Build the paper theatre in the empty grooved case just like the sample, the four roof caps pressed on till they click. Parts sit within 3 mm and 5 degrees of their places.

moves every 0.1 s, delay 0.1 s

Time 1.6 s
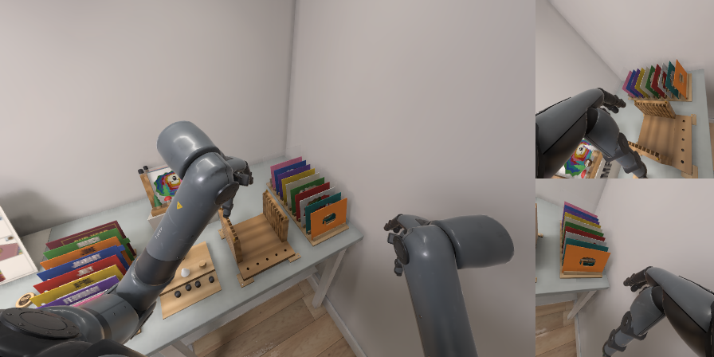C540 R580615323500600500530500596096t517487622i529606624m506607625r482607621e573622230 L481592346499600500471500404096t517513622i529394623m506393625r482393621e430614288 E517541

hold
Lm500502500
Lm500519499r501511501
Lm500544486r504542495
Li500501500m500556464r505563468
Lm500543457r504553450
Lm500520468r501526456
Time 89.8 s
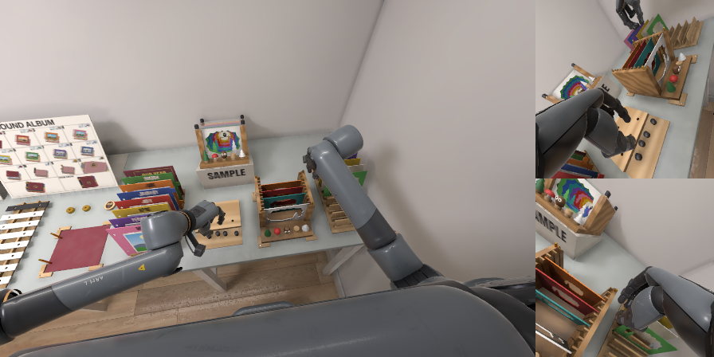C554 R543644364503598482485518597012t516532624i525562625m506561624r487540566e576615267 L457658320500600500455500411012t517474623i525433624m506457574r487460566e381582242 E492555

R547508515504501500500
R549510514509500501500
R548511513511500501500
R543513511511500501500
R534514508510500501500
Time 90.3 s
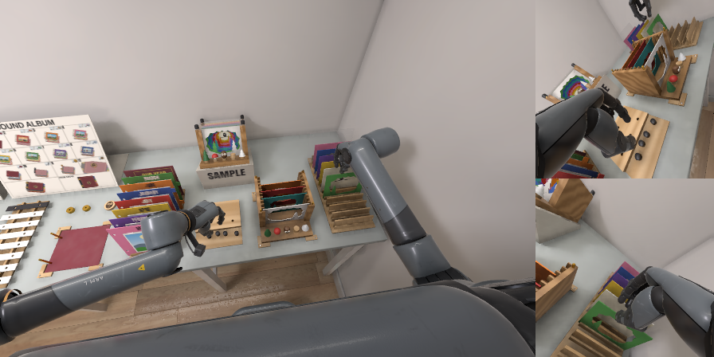C554 R569648372502600493485507599013t516533624i525562625m506562624r487540566e585612266 L457657320500600500455500411012t517474623i525433624m506457574r487460566e380582242 E492555

R521516503506500501500
R509518497
R502517496501500500500
R500514496
R500508497
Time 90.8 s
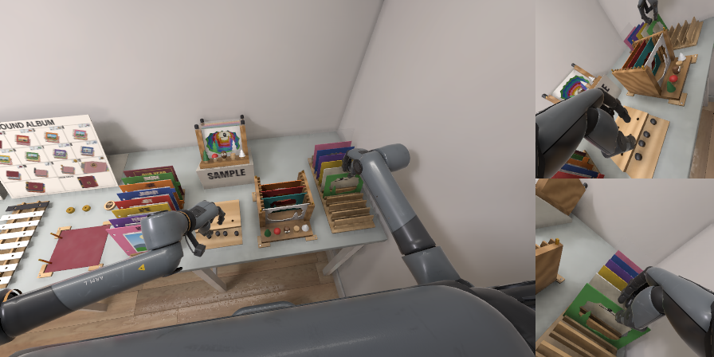C554 R577657373501600500485500599013t516533624i525562625m506562624r487540566e587612260 L457658320500600500455500411012t517474623i525433624m506457574r487460566e381582242 E492555

hold
R500501500
hold
hold
hold
R499500500t500506500i499494500m500496500
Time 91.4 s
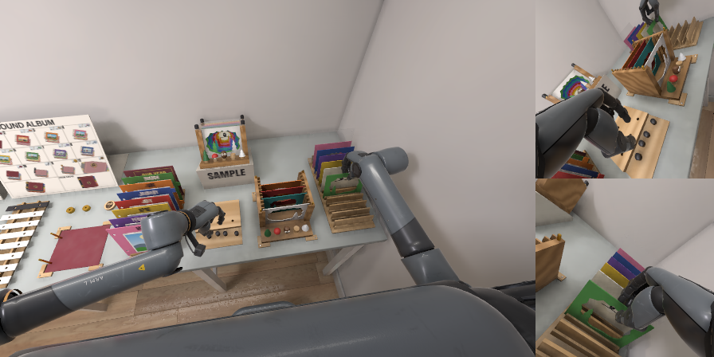C554 R577658372501600501485500599013t516533624i525562625m506562624r487540566e586613259 L457658320500600500455500411012t517474623i525433624m506457574r487460566e381582242 E492555

R499501500
Rt500506500i499494500m500496501
Rt500506499i499494499m500495500
Rt500505500i500495500m500495500
Rt500501500i500499500m500494500
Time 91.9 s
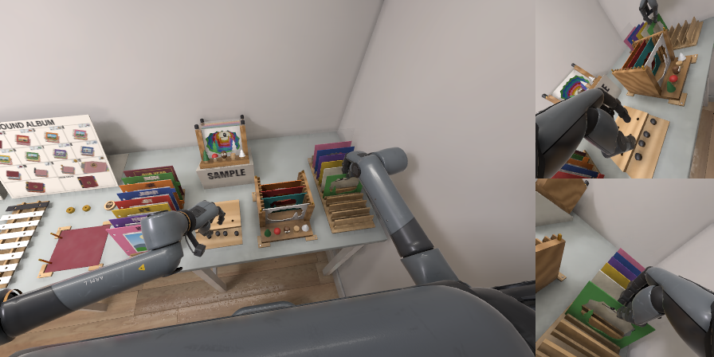C554 R577659372501600501485500599000t516539624i524555625m506556625r487540566e586613259 L457657320500600500455500411012t517474623i525433624m506457574r487460566e381582242 E492555

Rt502515495i499492497m500494497r500500499
R501499500t505529485i499485492m500488492r500500497
R500492501t507540476i498479489m500483488
R500482504t507537478r500500497
R499473506r500500497
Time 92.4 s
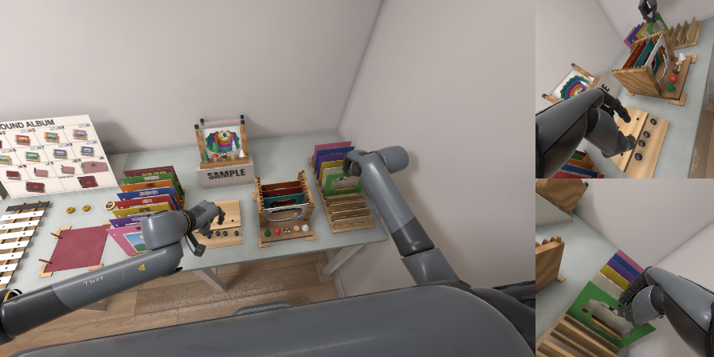C554 R577656373501600500485500599000t516542623i524554625m506554624r487540564e586613260 L457657320500600500455500411012t517474623i525433624m506457574r487460566e380582242 E492555

R499467505501500501500t507536479m500482489
R496461497504500501500r500500497
R493456489507500502500
R489454482510499502500i498478489r500500497
R484455478510498502500
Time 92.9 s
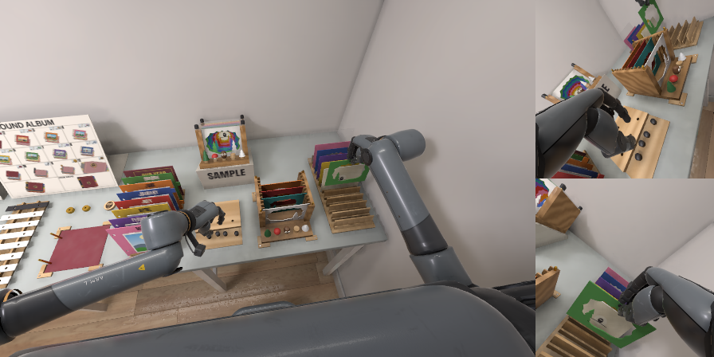C554 R574636371499600508485491598000t516542623i524554625m506554624r487540560e589611259 L457658320500600500455500411012t517474623i525433624m506457574r487460566e381582242 E492555

R475461476509499502500
R466470475506499502500r500501499
R458482476504500501500
R453491477502500501500
R452497477r500501499
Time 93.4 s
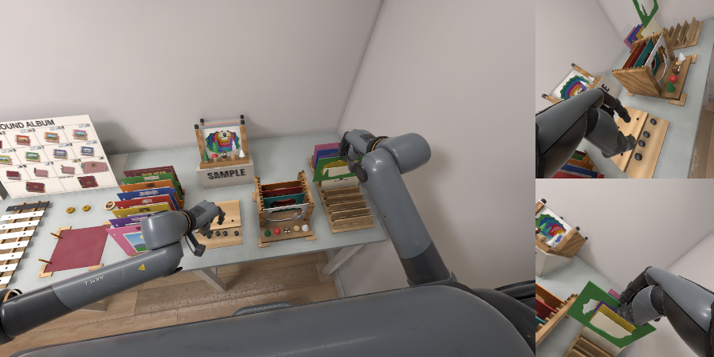C554 R557620359497598521484478596000t516542623i524554625m506554624r487541558e586614247 L457657320500600500455500411012t517474623i525433624m506457574r487460566e380582242 E492555

R452499477
R451500477
R451500477
R453500479
R456500480
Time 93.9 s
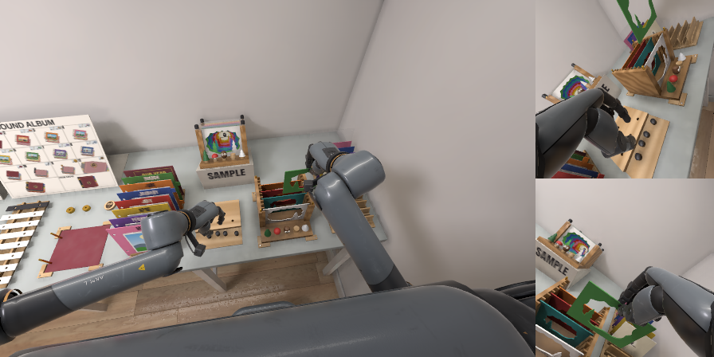C554 R531620347497598521483478596000t516542623i524554625m506554624r487542557e575618243 L457657320500600500455500411012t517474623i525433624m506457574r487460566e381583242 E492555

R464502483
R474506488
R487509494
R496509498
R500506500
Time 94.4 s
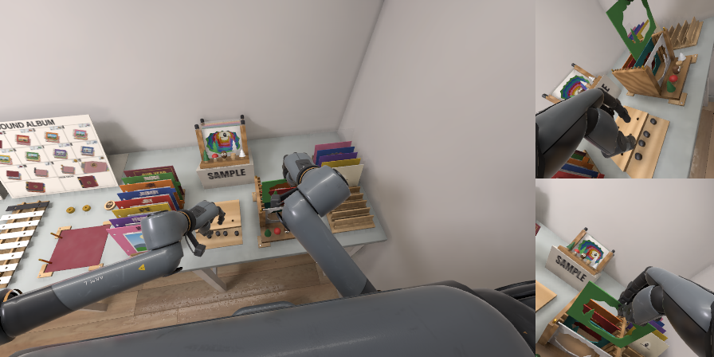C554 R517623340496598521483479596000t516542623i524554625m506554624r487542557e569619241 L457657320500600500455500411012t517474623i525433624m506457574r487460566e381583242 E492555

R501503500
hold
R500500500
hold
hold
R500504500501501499500
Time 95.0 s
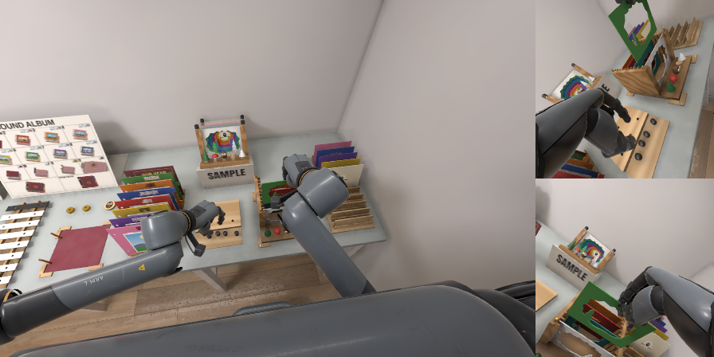C554 R517624340496598521483479596000t516542623i524554625m506554624r487542557e569619240 L457658320500600500455500411012t517474623i525433624m506457574r487460566e381583242 E492555

R499509500
R499512500500501500500
R500514500
R500519500
R500524500
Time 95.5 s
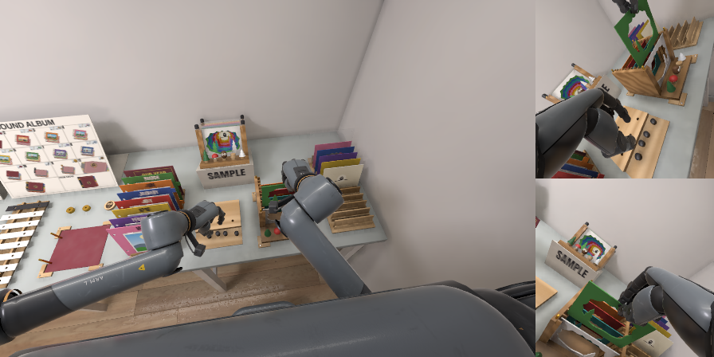C554 R516630340497598521484478596000t516542623i524554625m506554624r487542557e569619238 L457658320500600500455500411012t517474623i525433624m506457574r487460566e381583242 E492555

R500533500
R500538500501500500500
R500537499
R499532499
R499524500
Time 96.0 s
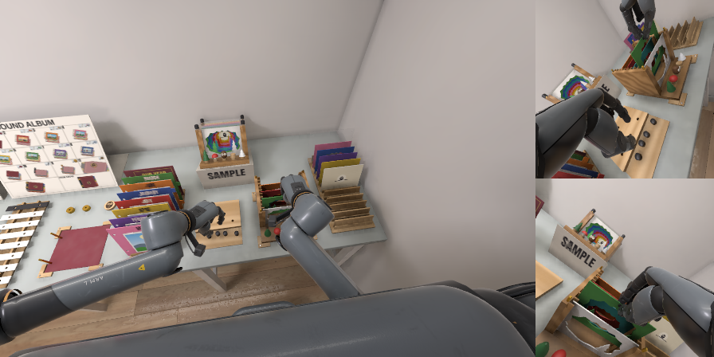C554 R516648340497598522484478596000t516542623i524554625m506554624r487542557e570618233 L457657320500600500455500411012t517474623i525433624m506457574r487460566e381583242 E492555

R500518500
R500510500t508536479r500501500
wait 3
R500499500t504519492i499488495m500491495
Rt499500500i500499500m500499500
R500499500t500499500i500501500m500501500
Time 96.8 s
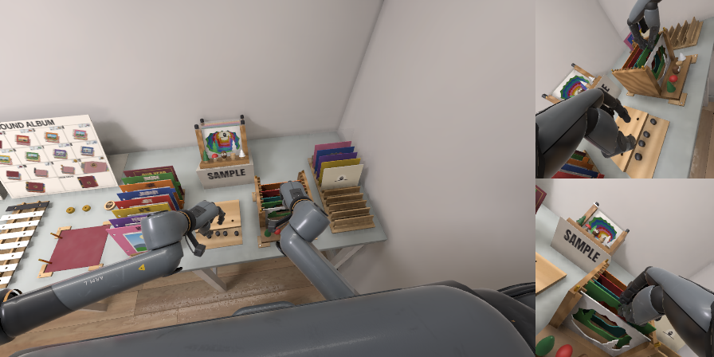C554 R516654340497598522485478596000t516542623i524554625m506554624r486543557e570617231 L457657320500600500455500411012t517474623i525433624m506457574r487460566e381582242 E492555

R500498500t500499500i500502500m500502500
R502491501498500500500t500499499i500502499m500502499
R505485502496500499500t500498500i500502500m500502500
R511482505492500498500t500493500i501506500m500506500r500498504
R518483509487501498500t501493500m500505500r500499505
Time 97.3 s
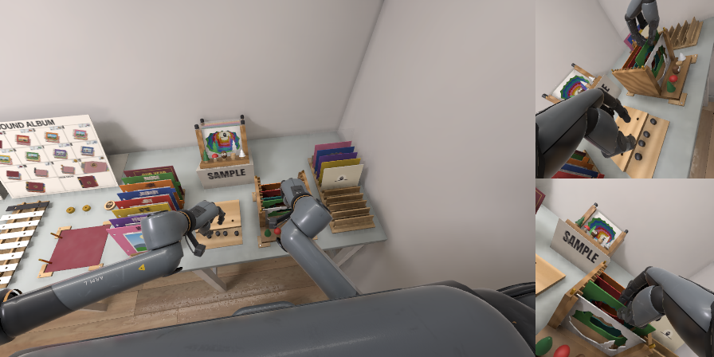C554 R517651340498598519484481597002t516539623i524557624m506557624r486543557e570618233 L457657320500600500455500411012t517474623i525433624m506457574r487460566e381583242 E492555

R527486518484500498500t501495500i500503500m500503500r500499505e507503539
R535490527482500497500r500499505e508501548
R539493533483500497500r500499505e507498551
R541496536485500497500r500499504
R541498536489500498500
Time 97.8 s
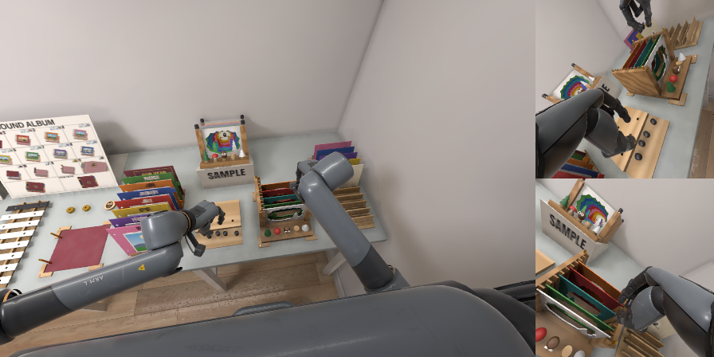C554 R533644350502600491485509598013t517532623i525561625m506562624r487541564e574618254 L457657320500600500455500411012t517474623i525433624m506457574r487460566e380582242 E492555

R542500535493500498500
R543504532499500499500
R544507531504501500500
R543510530509501501500
R543512529512500502500
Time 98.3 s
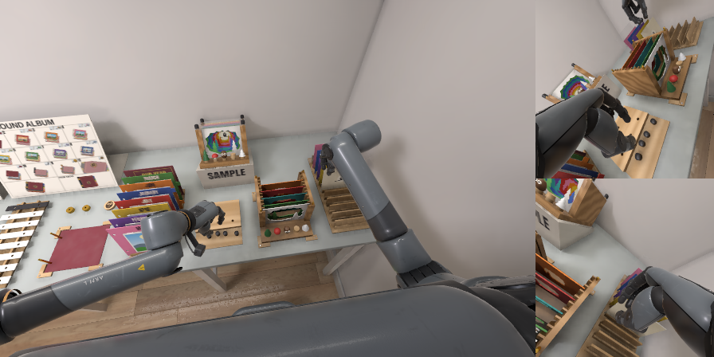C554 R556645368503598482485518597013t517532623i525561625m506562624r487540566e579613269 L457657320500600500455500411012t517474623i525433624m506457574r487460566e381582242 E492555

R540512526512500502500
R535513521510500501500
R523517512507500500500
R510520502504500500500
R503519496
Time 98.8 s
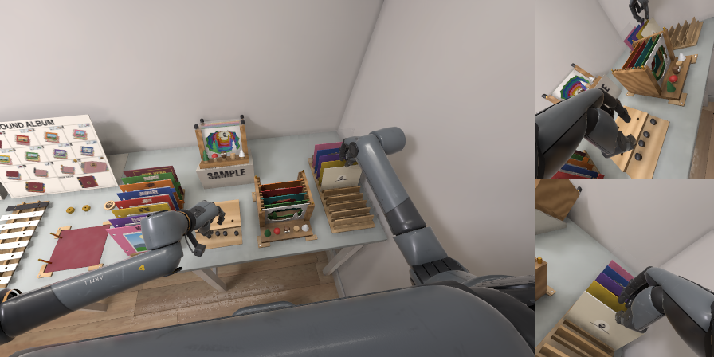C554 R575651382501600499485501599013t517532623i525561625m506562624r487540566e584611270 L457657320500600500455500411012t517474623i525433624m506457574r487460566e380582242 E492555

R500515495
R499509497
R500504499
hold
hold
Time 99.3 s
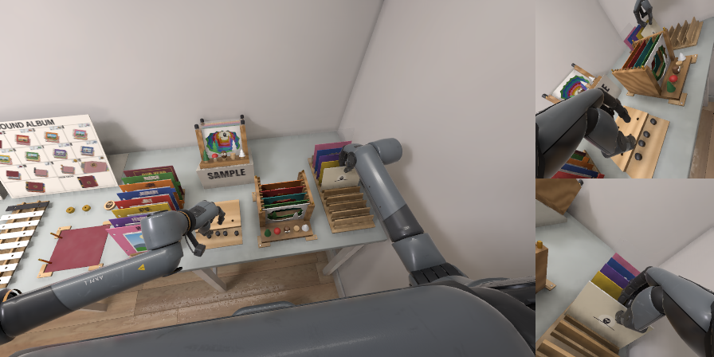C554 R576658380501600501485500599013t517532623i525561625m506562624r487540566e583612268 L457657320500600500455500411012t517474623i525433624m506457574r487460566e381582242 E492555

R500500499
hold
hold
hold
R500501500t500504500i499495500m500496500
hold
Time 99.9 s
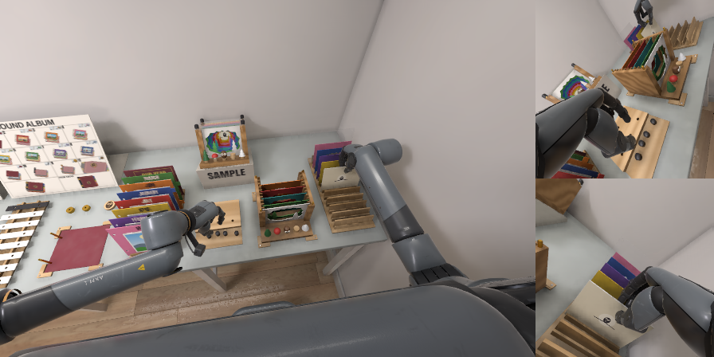C554 R576658380501600501485500599013t517532623i525561625m506561624r487540566e583612267 L457657320500600500455500411012t517474623i525433624m506457574r487460566e380582242 E492555

Rt500504500i499494500m500495500
R500500499t500504500i499494499m500495500
Ri499495499m500495500
Rt500504500i500496500m500495500
Rt501506498i500497499m500498499
